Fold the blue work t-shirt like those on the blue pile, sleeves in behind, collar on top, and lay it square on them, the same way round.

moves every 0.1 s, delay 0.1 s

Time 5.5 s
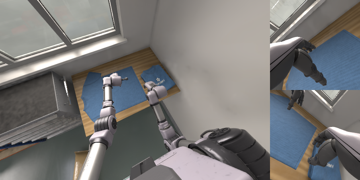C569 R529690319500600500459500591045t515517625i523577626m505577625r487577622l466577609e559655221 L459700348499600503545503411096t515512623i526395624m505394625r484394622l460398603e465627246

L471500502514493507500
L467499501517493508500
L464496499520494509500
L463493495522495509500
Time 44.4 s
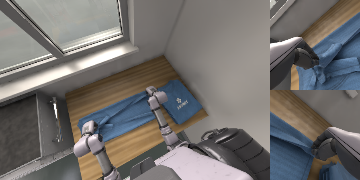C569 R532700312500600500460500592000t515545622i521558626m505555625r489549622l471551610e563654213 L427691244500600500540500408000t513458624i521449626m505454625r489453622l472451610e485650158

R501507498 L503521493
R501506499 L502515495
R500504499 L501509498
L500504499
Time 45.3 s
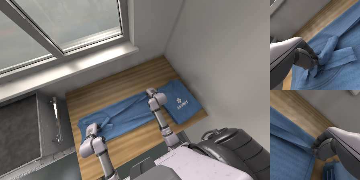C569 R533704311500600500460500592000t515545622i521558626m505555625r489549622l471551610e564654211 L429701241500600500540500408000t513458624i521449626m505454625r489453622l472451610e485648154

R501501499497500498500 L501501499497500499500t507464480
R501501498494499497500t503521489i499484493m500493496r500504500l499503500 L501501498494500498500t505472486i499517492m500504496r500496500l499497500
R501500497493499497500t501501499i500497498m500504499r499508500l498507500 L501500498493500497500t502495497i500498500m500488502r499487501l498489501
R502499496493500497500t500483503i501509500m500512500r498518501l496517500 L502499496493500497500t502514500i501485500m500481501r498482501l496482500
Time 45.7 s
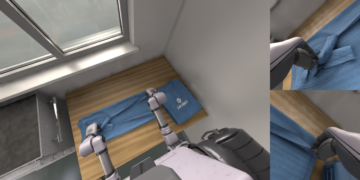C569 R533704310503600494459506591000t515545622i521558626m505556625r489551621l471553609e563654213 L429702240502600494540494409000t513457624i521448626m505453625r489451622l471450610e485649155

R503500494493500496500t500479503i501511500m500513500r499513500l497513500 L503499494493500497500t502520501i502483499r498481501l496483500
R504499492492500496500t500479502i501512500r499509500 L504499493492500496500t501521501i502483498m500487499r499490499
R503499492492500497500t500491500i500505500r500505500l499505500 L503499493492500496500t500509500i501488498r500495499l499495499
R503499493493500497500t500498500m500501500 L503499493493500497500i501492499m500496500
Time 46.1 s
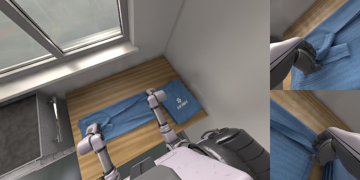C569 R535704307508598483460518590031t515524624i522569625m505569625r487567622l468567609e562654216 L431701237507598483540482410030t515476624i523430625m505433625r487432622l467431610e484650158

R504500492r500502500 L503499492l500499500
R504500491 L504500492498500500500t500499500i500499500
R504500490 L504500491i500502501
R504500492 L504500492i500503501
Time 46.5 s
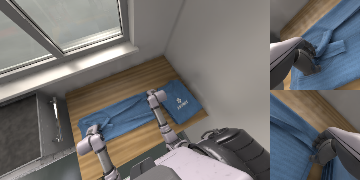C569 R536703303510597479460523589031t515524624i523570625m505570625r487569622l467570610e562654215 L432701233509597478539476411034t515476624i523425624m505431625r487431622l467430610e484650159

R503500493 L503500493i500504501
R503500493 L503500494i500504501
R503500493 L502500494
R503500494 L502500494i500502500
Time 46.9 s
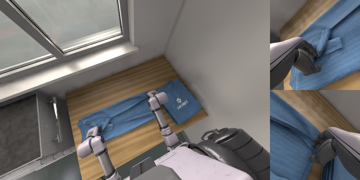C569 R538703300510597479460523589031t515524624i523570625m505570625r487569622l467570610e563654212 L433701230509597478539476411031t515476624i523429626m505431625r487431622l467430610e486649156

R503500494 L502500494
R503500493 L503501494
R503500494 L503501494
R503500494 L503499494
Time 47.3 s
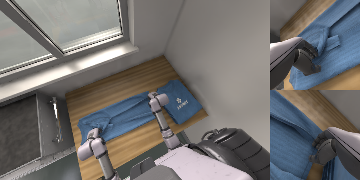C569 R539703297510597479460523589031t515524624i523570625m505570625r487569622l467570610e564653209 L434701228509597478539476411030t515476624i523430625m505431625r487431622l467430610e487648153

R502497495501500501500 L502496496502500500500
R501493496503500501500 L502493497503500501500
R502488496505500502500 L501488496505500502500
R502484495507500503500 L502484495508500503500
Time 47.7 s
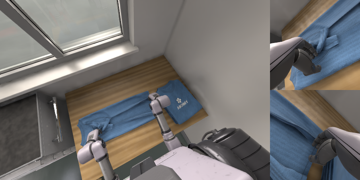C569 R540701295509598482460520589031t515524624i523570625m505570625r487569622l467570610e565652206 L435699226508598481539479410030t515476624i523430625m505431625r487431622l467430610e489646150

R502481495509500504500 L503481494509500504500
R502479495510500505500 L502479495510500504500
R502481497509500504500 L501481498509500504500
R500484498507500503500 L500484499508500504500
